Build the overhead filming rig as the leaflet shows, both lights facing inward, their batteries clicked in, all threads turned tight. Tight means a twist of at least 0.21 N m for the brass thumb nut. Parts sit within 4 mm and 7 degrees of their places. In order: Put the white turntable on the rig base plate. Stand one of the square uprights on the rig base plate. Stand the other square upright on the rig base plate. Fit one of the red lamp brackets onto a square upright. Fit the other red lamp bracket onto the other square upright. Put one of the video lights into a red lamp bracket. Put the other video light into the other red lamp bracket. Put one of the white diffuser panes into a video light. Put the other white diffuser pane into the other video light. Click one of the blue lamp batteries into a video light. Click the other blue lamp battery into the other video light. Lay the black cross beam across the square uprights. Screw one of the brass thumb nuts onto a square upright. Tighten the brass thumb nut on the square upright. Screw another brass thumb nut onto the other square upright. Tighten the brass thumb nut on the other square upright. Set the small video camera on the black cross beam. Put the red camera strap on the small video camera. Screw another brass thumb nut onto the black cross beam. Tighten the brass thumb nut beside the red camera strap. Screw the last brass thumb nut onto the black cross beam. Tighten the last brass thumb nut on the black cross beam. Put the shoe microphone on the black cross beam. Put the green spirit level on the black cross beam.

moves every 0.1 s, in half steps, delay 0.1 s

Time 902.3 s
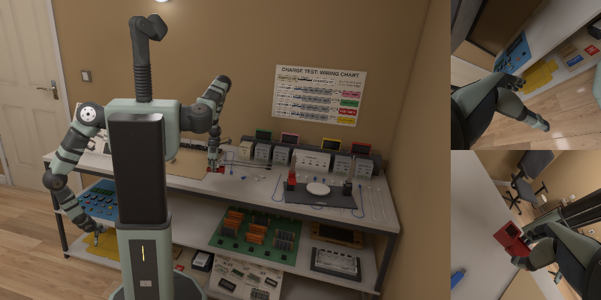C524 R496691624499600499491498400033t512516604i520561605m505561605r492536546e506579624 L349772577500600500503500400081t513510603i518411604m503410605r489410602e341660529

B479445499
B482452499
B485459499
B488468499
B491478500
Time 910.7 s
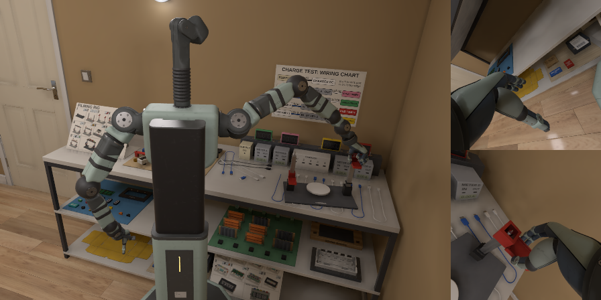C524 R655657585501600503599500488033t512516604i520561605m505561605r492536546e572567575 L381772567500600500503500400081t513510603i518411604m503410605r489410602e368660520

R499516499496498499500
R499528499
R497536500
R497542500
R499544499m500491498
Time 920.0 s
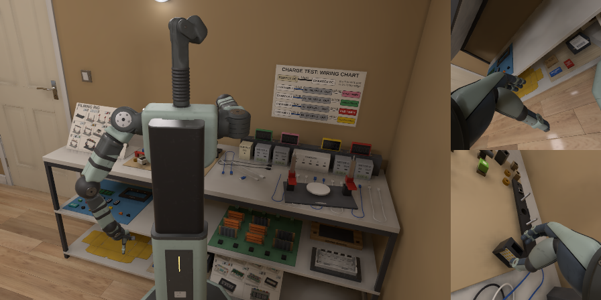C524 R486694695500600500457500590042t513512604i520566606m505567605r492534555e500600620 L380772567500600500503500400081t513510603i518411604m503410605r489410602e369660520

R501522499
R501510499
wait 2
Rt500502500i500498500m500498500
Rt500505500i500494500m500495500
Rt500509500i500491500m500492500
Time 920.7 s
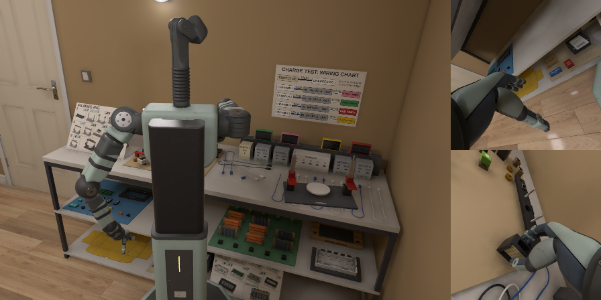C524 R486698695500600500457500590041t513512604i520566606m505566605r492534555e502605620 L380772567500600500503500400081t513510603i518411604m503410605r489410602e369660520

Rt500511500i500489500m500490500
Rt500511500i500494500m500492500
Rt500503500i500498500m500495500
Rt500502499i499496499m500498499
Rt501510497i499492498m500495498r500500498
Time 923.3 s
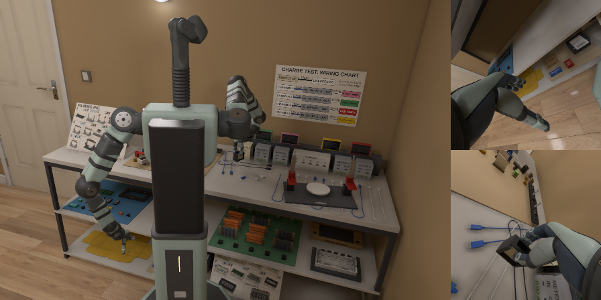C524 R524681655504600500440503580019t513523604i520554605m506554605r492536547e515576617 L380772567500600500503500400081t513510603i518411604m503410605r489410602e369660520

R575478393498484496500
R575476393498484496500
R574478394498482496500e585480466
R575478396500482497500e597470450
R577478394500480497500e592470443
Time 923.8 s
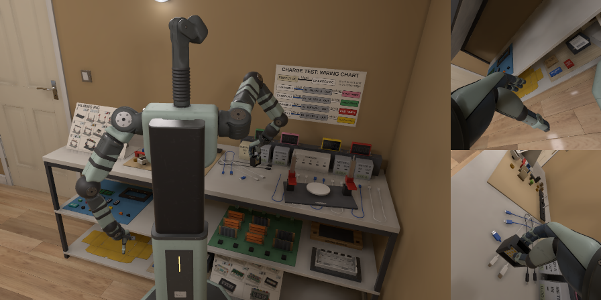C524 R544675627507600500429505570019t513523605i520554605m506554605r492536547e533571611 L380772567500600500503500400081t513510603i518411604m503410605r489410602e369660520

R578478393498480496500e585474439
R578480396498478496500e571484445
R581480401500474494500e565488440
R585482407501470493500e558494442
R581484422501468493500e547504457
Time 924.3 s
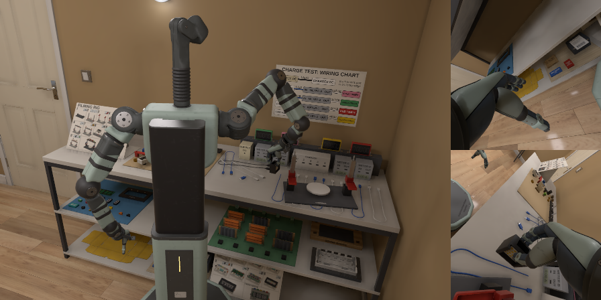C524 R565669600509600502417507555019t513523605i520554605m506554605r492536547e555565595 L381772567500600500503500400081t513510603i518411604m503410605r489410602e369660520

R576486442500464492500e538506464
R561496474500462492500e527504470
R541506499502462491500
R516514509503470494500
R496520507501482496500
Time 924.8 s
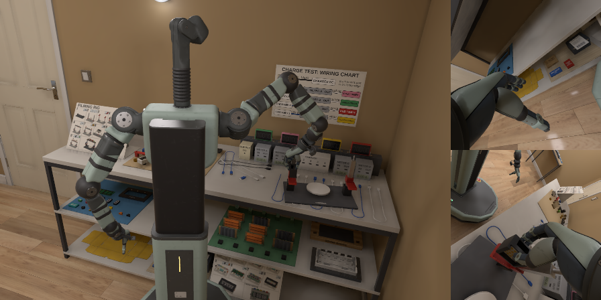C524 R583668588514599507404512525019t513523605i520554605m506554605r492536547e564566586 L381772567500600500503500400081t513510603i518411604m503410605r489410602e369660520

R490524502500492497500
R493520499t503521493i498489497m499491497r499501500
R497512497
hold
hold
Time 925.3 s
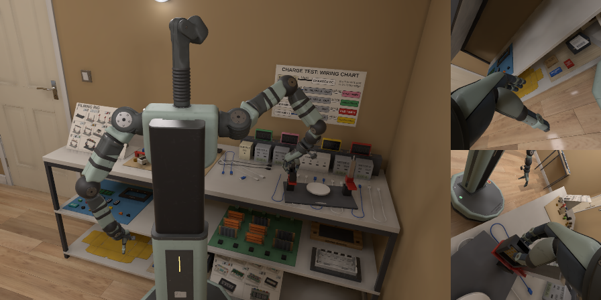C524 R582673589515598509402514517019t513523604i520554606m506554605r491536547e565570589 L380772567500600500503500400081t513510603i518411604m503410605r489410602e368660520

hold
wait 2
R496498499
R494498500
R496498499
hold
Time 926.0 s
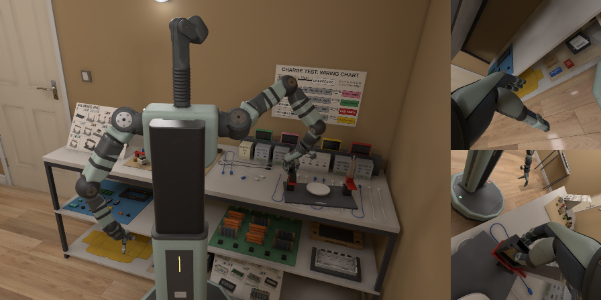C524 R582673590515598509402514517019t513523604i520554606m506554605r491537547e564570589 L380772567500600500503500400081t513510603i518411604m503410605r489410602e368660520

hold
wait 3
R500500506499498499500
R502504513496496499500
R502510510
R500512503
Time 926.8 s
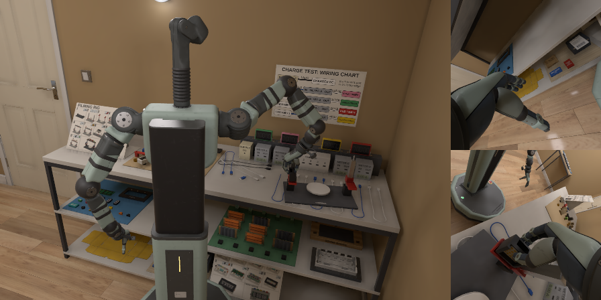C524 R582674591516598507402514515019t513523604i520554606m506554605r491537547e564571590 L380772567500600500503500400081t513510603i518411604m503410605r489410602e368660520

R497508497
R494504495
R494502495499500504500
R499500499496500507500
R504502501492500515500
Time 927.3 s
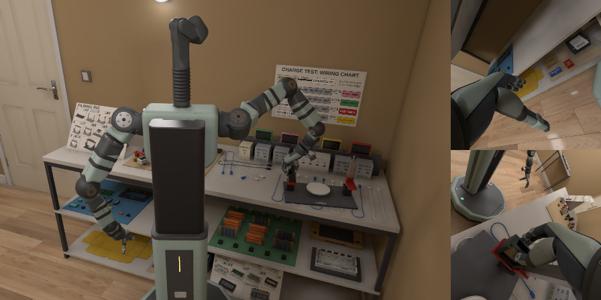C524 R582676591514599506402513515019t513523605i520554606m506554605r491537547e565573590 L380772567500600500503500400081t513510603i518411604m503410605r489410602e368660520

R509504502491500519500
R509504502494498519500
R506502503495498514500
R504500501496500507500
R500498500
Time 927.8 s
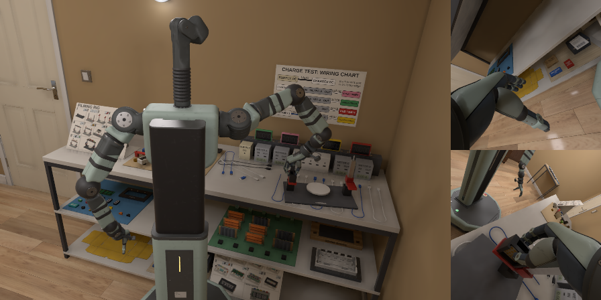C524 R583677592499600500401499513019t513523605i520554606m506554605r491537547e572578584 L381772567500600500503500400081t513510603i518411604m503410605r489410602e368660520

hold
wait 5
Rt501511497i499494498m499496498
Rt500501500i500499500m500499500
Rt500499500i500501500m500501500
hold
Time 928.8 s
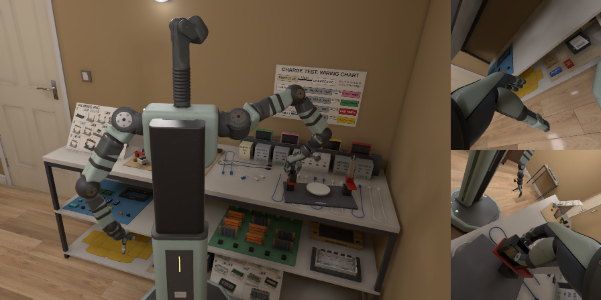C524 R583677592499600500401499514021t513521605i520555606m505555605r491537547e572579583 L380772567500600500503500400081t513510603i518411604m503410605r489410602e368660520

Rt500500499i500501500m500501500
Rt500499500i500501500m500501500
Rt500496500i500505500m500505500
Rt500494500i500508499m500507500r500499504
Rt500496500i500506499m500505500
Rr500499504
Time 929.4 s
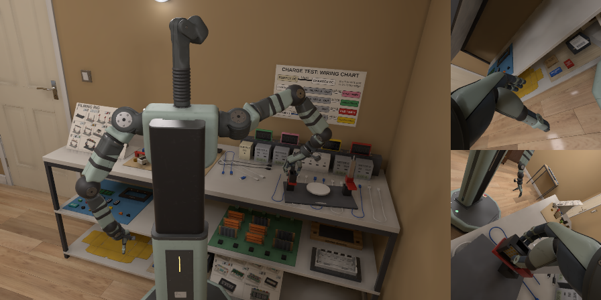C524 R583677592499600500401499514033t513516605i520562606m506561606r491536549e572579583 L380772567500600500503500400081t513510603i518411604m503410605r489410602e368660520

Rr501499504
hold
Rt500501500i499499500r500499503
Rr500499502
hold
hold
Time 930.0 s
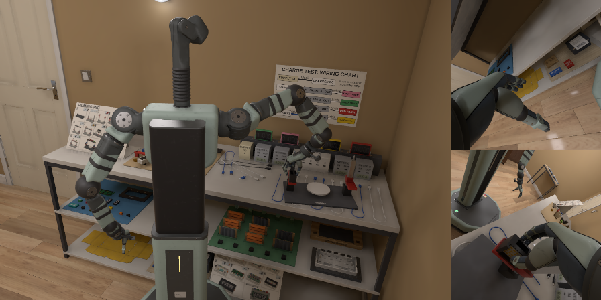C524 R583677592499600500401499514034t513516605i520562605m506562606r492534555e572579583 L380772567500600500503500400081t513510603i518411604m503410605r489410602e368660520

R499482499t500497500i500504500m500504500
R497466497501500501500t500496500
R491460495
R484462491
R468460482
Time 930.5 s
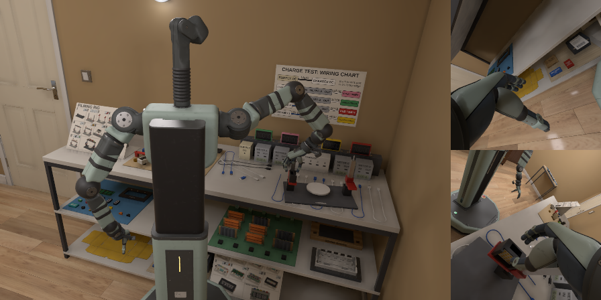C524 R582670591499600500401499514041t513513605i520566605m506566606r492534555e570573583 L380772567500600500503500400081t513510603i518411604m503410605r489410602e369660520

R456458471
R455462470e464454513
R463472475e475460501
R478484483e487476496
hold
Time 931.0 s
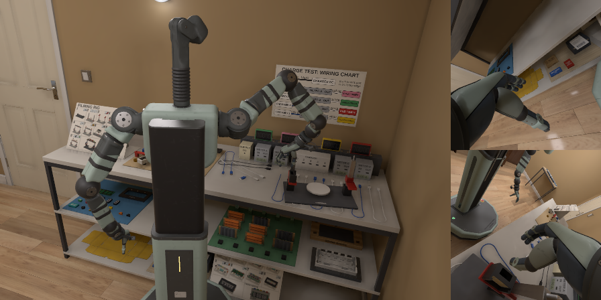C524 R573662586499600501401499514041t513512605i520566605m506566606r492534555e563564586 L380772567500600500503500400081t513510603i518411604m503410605r489410602e369660520

hold
hold
hold
hold
B501503505
B503512518
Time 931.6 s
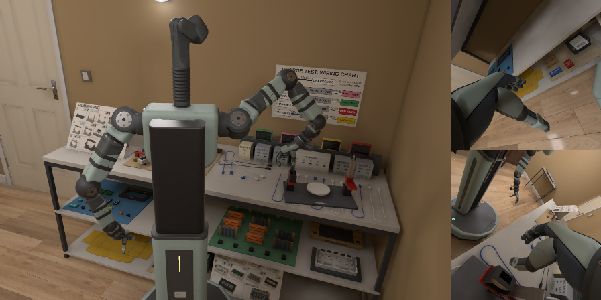C524 R573662585499600500401499514041t513512605i520566605m506566606r492534555e563563586 L380772567500600500503500400081t513510603i518411604m503410605r489410602e369660520

B505524535
B507535551
B508541561
B508543563
B507539558
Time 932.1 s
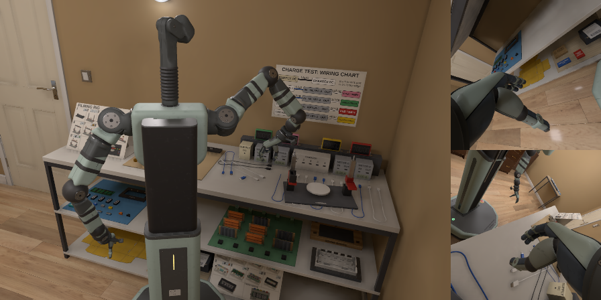C524 R550662603499600500400499500041t513512605i520566605m506566606r492534555e539563602 L362772557500600500517500401081t513510603i518411604m503410605r489410602e357660510

B506531546
B504519530
B503508515
B508505514
B518510528
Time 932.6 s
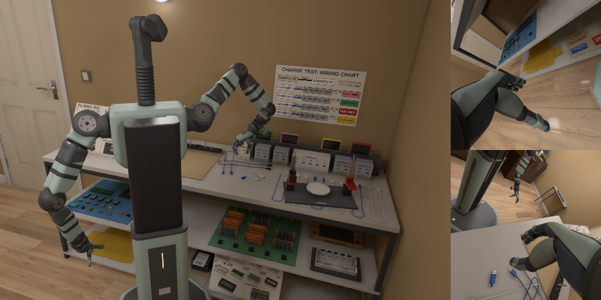C524 R523662617499600500401499485041t513512605i520566605m506566606r492534555e514563615 L344772545501600500531500405081t513510603i518411604m503410605r489410602e347660497

B528517546
B536521559
B539524564
B537523560
B530519550
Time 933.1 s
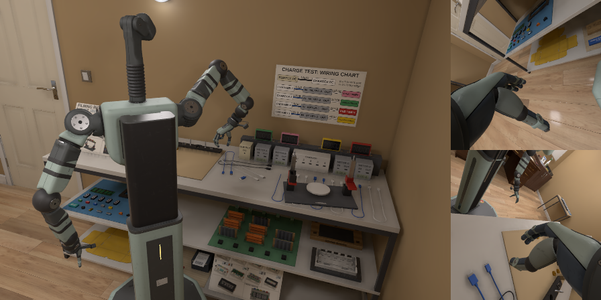C524 R494662643499600500405499469041t513512605i520566605m506566606r492534555e485563639 L330772542500600500547500411081t513510603i518411604m503410605r489410602e340660494

B520512535
B509505517
hold
hold
hold
